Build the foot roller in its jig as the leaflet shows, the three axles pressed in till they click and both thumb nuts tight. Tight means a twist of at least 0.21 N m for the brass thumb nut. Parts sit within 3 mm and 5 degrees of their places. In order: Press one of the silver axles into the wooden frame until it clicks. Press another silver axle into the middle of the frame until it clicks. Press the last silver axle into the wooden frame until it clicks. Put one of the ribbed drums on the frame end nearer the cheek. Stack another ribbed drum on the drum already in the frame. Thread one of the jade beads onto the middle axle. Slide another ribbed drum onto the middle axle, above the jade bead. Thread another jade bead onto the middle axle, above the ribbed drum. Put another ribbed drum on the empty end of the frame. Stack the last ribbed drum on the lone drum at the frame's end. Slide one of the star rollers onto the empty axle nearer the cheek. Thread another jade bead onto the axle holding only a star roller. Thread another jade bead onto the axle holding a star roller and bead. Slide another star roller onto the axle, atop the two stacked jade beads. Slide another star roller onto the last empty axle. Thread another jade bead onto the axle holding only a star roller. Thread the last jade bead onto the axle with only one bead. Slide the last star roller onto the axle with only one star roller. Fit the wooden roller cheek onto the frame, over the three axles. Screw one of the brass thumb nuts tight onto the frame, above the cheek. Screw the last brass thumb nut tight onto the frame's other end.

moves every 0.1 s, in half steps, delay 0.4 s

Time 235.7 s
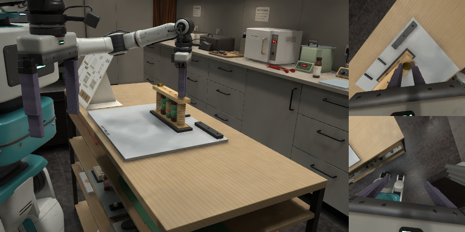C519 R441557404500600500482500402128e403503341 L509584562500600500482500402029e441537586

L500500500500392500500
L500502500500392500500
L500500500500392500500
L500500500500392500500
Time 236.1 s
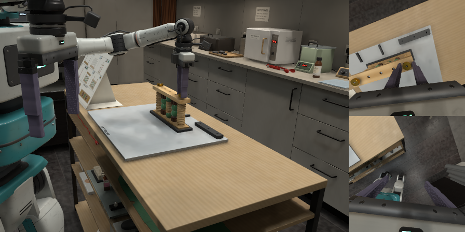C519 R441557404500600500482500402128e403503341 L509584562500600500538500408037e441537586

L500500500500392500500
L500500500500390500500
L500500500500390500500
L500500500500392500500
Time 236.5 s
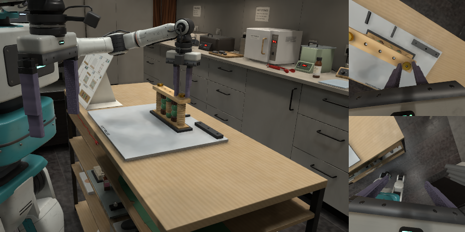C519 R441557404500600500482500402128e403503341 L509584562500600500597500475037e441537586

L500500500500392498500
L500500500500392498500e498498502
L500500500500392500500
L500500500500392500500
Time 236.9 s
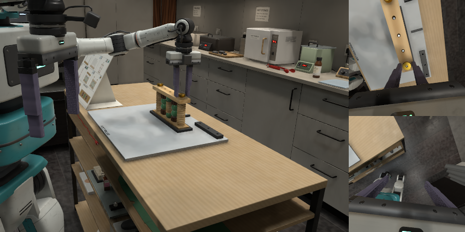C519 R441557404500600500482500402128e403503341 L509584562500600500589500545037e441538586

L500500500500392500500
L500500500500390500500
L500500500500390500500
L500500500500392500500e498492502
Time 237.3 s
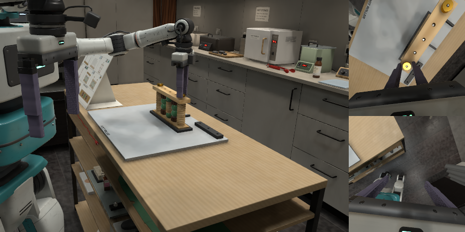C519 R441557404500600500482500402128e403503341 L509584562500600500528500596037e441538586

L500500500500392500500
L500500500500392500500
L500502500500392500500
L500500500500392500500
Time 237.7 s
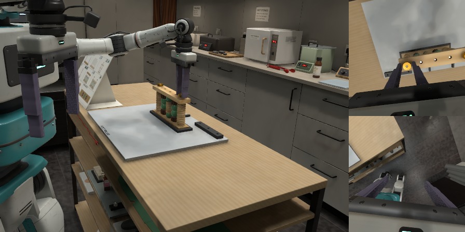C519 R441557404500600500482500402128e403503341 L509584562500600500448500585037e441539586

L500498500500390500500
L500500500500390500500
L500500500500392500500
L500500500500400500463
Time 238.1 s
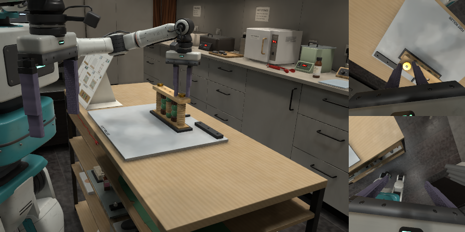C519 R441557404500600500482500402128e403503341 L509584562500600500401500510037e441538586

L500500500500434500500
L500500500500478502500
L500500500500538502500
L500500500500586500500
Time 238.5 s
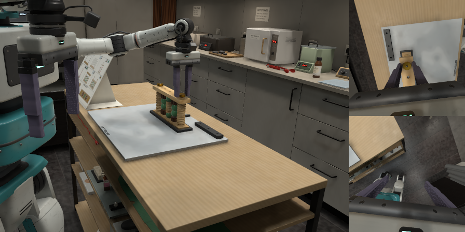C519 R441557404500600500482500402128e403503341 L509584562500600500424500434037e441539586

L500500500500606500500
L500500500500610500500
L500500500500610500500
L500500500500610500500
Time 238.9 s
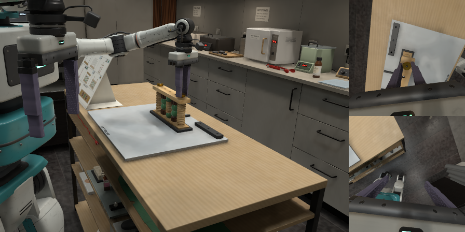C519 R441557404500600500482500402128e403503341 L509584562500600500423500436029e442539585

L500500500500610500500
L500500500500610500500e498492502
L500500500500610500500
L500500500500610500500
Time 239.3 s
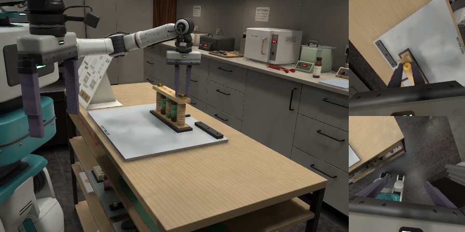C519 R441557404500600500482500402128e403503341 L509584562500600500401500513029e442539585

L500500500500610500500
L500500500500610500500
L500500500500610500500
L500500500500610500500
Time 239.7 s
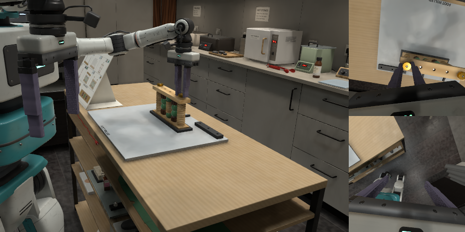C519 R441557404500600500482500402128e403503341 L509584562500600500443500582029e441538586

L500500500500610500500
L500500500500610500500
L500500500500610500500
L500500500500610500500
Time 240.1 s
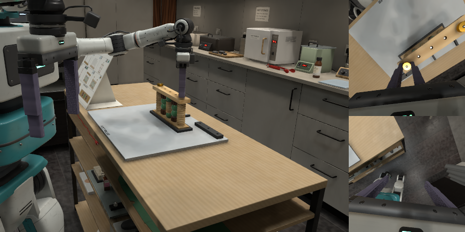C519 R441557404500600500482500402128e403503341 L509584562500600500523500597029e441538586

L500500500500610500500
L500500500500610500500e500492502
L500500500500610500500
L500500500500610500500
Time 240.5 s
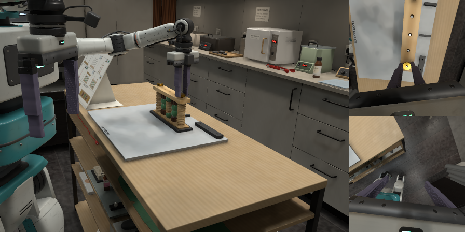C519 R441557404500600500482500402128e403503341 L509584562500600500582500558029e441538586

L500500500500610500500
L500500500500610500500
L500500500500610500500
L500500500500610500500
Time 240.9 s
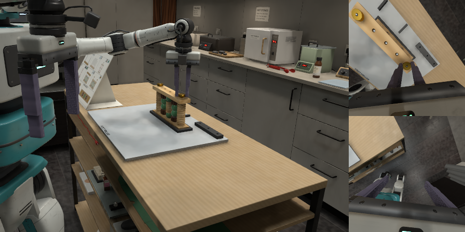C519 R441557404500600500482500402128e403503341 L509584562500600500595500468029e441537586

L500500500500610500500
L500500500500602500500
L500500500500564500500
hold
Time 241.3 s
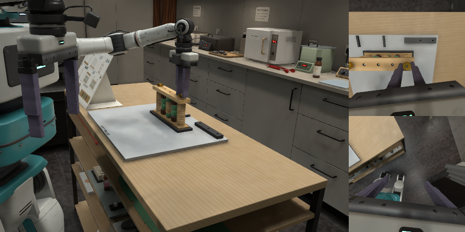C519 R441557404500600500482500402128e403503341 L509584562500600500540500408029e441537586

hold
hold
L500500500500496500510
L500500500500486500508
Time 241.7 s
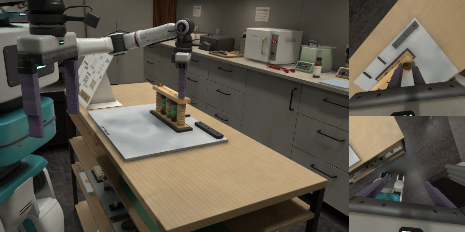C519 R441557404500600500482500402128e403503341 L509584562500600500483500401029e441537586

L500500500500448500500
L500500500500412500500
L500500500500396500500e496496503
L500500500500392500500
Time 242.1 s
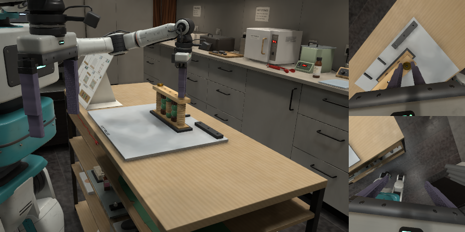C519 R441557404500600500482500402128e403503341 L509584562500600500487500401029e441537586

L500500500500390500500
L498502500500390500500
L500500500500392500500
L500500500500392500500
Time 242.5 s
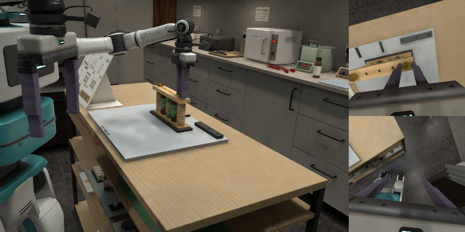C519 R441557404500600500482500402128e403503341 L509584562500600500547500412037e441537586

L500500500500392500500
L500500500500392500500
L500500500500392500500
L500500500500392500500
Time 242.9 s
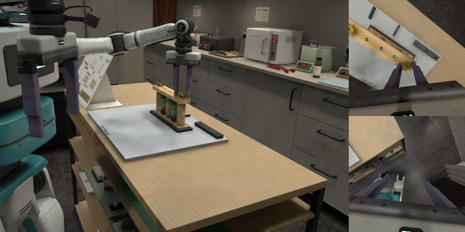C519 R441557404500600500482500402128e403503341 L509584562500600500599500485037e441538586

L500500500500392500500e498494502
L500500500500390500500
L500500500500390500500
L500500500500392500500
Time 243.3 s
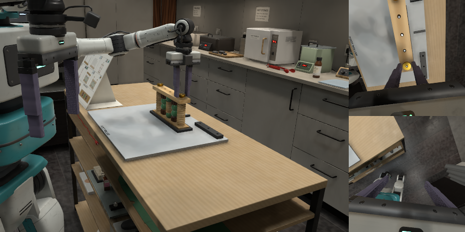C519 R441557404500600500482500402128e403503341 L509584562500600500584500554037e441538586

L500500500500392500500
L500500500500392500500
L500500500502392500500
L500500500502392500500
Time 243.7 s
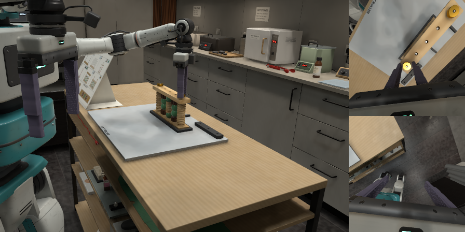C519 R441557404500600500482500402128e403503341 L509584562500600500517500599037e441538586

L500500500500392500500
L500500500500392500500
L500500500500390500500
L500500500500392500500e496496503
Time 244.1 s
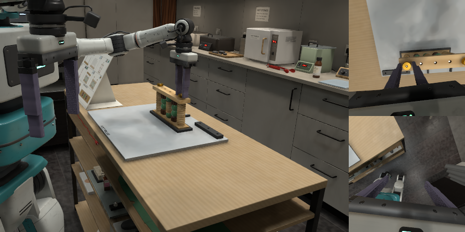C519 R441557404500600500482500402128e403503341 L509584562500600500440500580037e441538586

L500500500500392500500
L500500500500392500500
L500500500500392500500
L500500500500398500463
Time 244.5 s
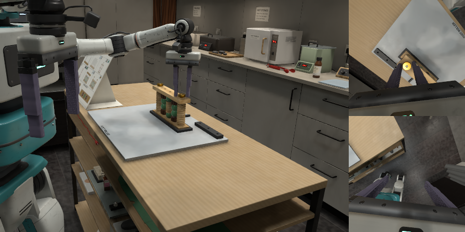C519 R441557404500600500482500402128e403503341 L509584562500600500400500510037e441539586

L500500500500432500500
L500500500500478500500
L500500500500538500500
L500500500500586500500
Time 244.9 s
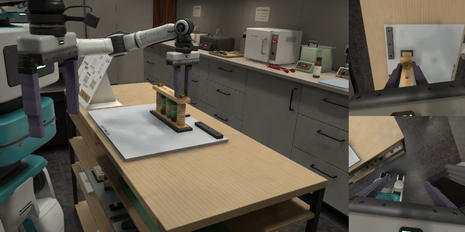C519 R441557404500600500482500402128e403503341 L509584562500600500431500428037e441539586

L500500500500606500500
L500500500500610500500
L500500500500610500500
L500500500500610500500
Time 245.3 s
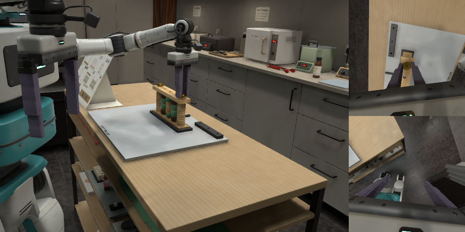C519 R441557404500600500482500402128e403503341 L509584562500600500423500436029e441539586

L500500500500610500500
L500500500500610500500e502494500
L500500500500610500500
L500500500500610500500
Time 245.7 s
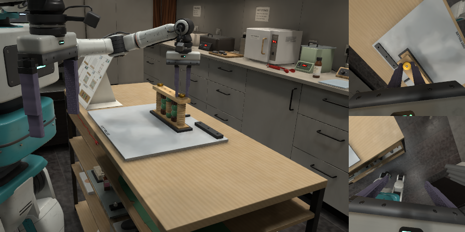C519 R441557404500600500482500402128e403503341 L509584562500600500401500513028e441539586

L500500500500610500500
L500500500500610500500
L500500500500610500500
L500500500500610500500
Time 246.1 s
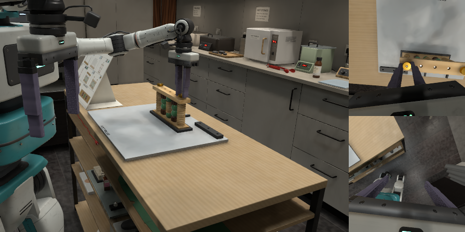C519 R441557404500600500482500402128e403503340 L509584562500600500452500588028e441538586

L500500500500610500500
L500500500500610500500
L500500500500610500500e498492502
L500500500500610500500
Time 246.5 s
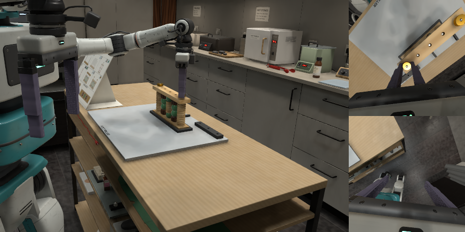C519 R441557404500600500482500402128e403503340 L509584562500600500532500595028e441538586

L500500500500610500500
L500500500500610500500
L500500500500610500500
L500500500500610500500
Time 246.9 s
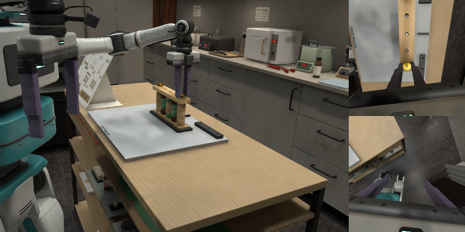C519 R441557404500600500482500402128e403503341 L509584562500600500592500540028e441537586

L500500500500610500500
L500500500500610500500
L500500500500610500500
L500500500500610500500
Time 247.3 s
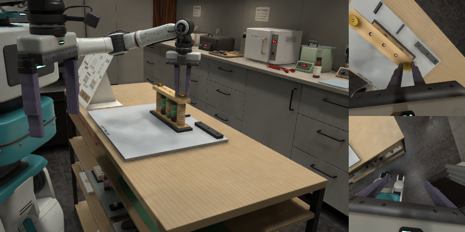C519 R441557404500600500482500402128e403503341 L509584562500600500595500469028e441537586

L500500500500610500500
L500500500500602500500
L500500500500564500500
hold
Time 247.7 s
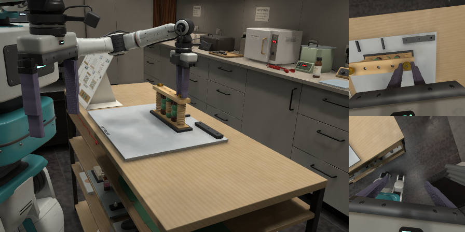C519 R441557404500600500482500402128e403503341 L509584562500600500541500409028e441538586

L500500500500504500500
hold
hold
L500500500500496500510
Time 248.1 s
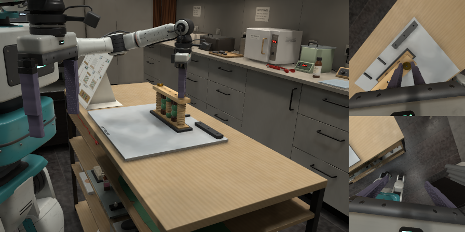C519 R441557404500600500482500402128e403503341 L509584562500600500482500402028e441538586

L500500500500486500508
L500500500500448500500e498494502
L500500500500410500500
L500500500500394500500
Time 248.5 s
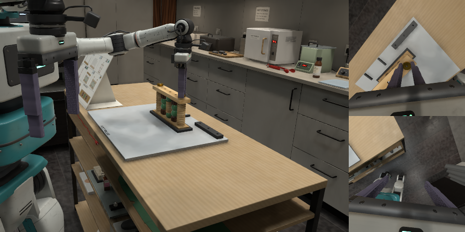C519 R441557404500600500482500402128e403503341 L509584562500600500483500401028e441538586

L500500500500392500500
L500500500500392500500
L500500500500392500500
L500500500500392500500
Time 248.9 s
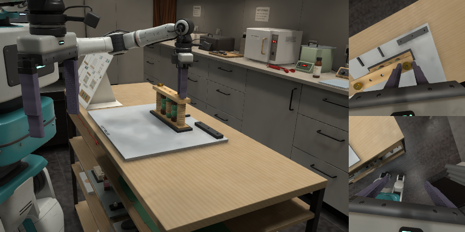C519 R441557404500600500482500402128e403503341 L509584562500600500539500408036e441537586

L500500500500392498500
L500500500500392498500
L500500500500392500500
L500500500500392500500e502496500
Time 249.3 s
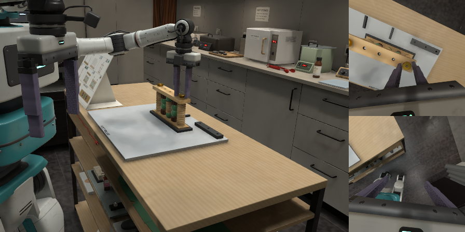C519 R441557404500600500482500402128e403503341 L509584562500600500594501465036e441538586

L500500500500392500500
L500500500500392498500
L500500500500392500500
L500500500500390500500
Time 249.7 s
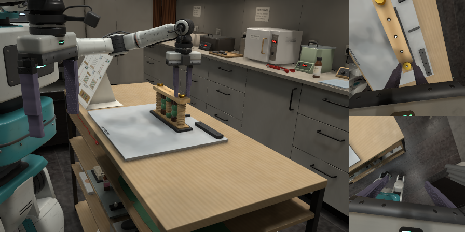C519 R441557404500600500482500402128e403503341 L509584562500600500593500536036e441538586

L500500500500390500500
L500500500500392500500
L500500500500392500500
L500500500500392500500e498494502
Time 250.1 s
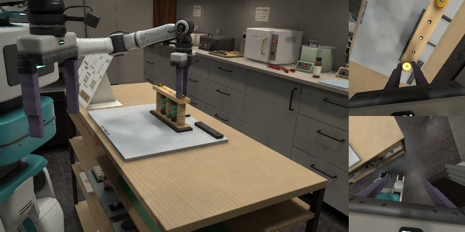C519 R441557404500600500482500402128e403503341 L509584562500600500537500593036e441538586

L500500500500392500500
L500500500500392500500
L500500500500392500500
L500500500502392500500
